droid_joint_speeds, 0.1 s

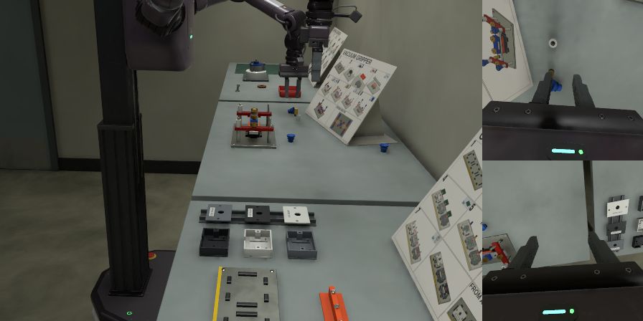R joints 146 45 -145 94 -79 35 130, 494 -349 1155, 0 0 -100, -10 -100 0, 79. L joints 109 52 -128 96 -66 10 -133, 493 312 945, 0 -1 -100, -100 -8 0, 31. Torso joints 785. Base. Camera 334 -1593 1390, -2 93 -36, 100 3 2

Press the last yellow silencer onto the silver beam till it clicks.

[0.03, -0.01, 0.00, 0.00, -0.03, 0.02, -0.01, 0.28, -0.32, 0.01, 0.24, -0.41, -0.05, -0.03, -0.34, 0.71, -0.012, 0.000, 0.000, 0.00]
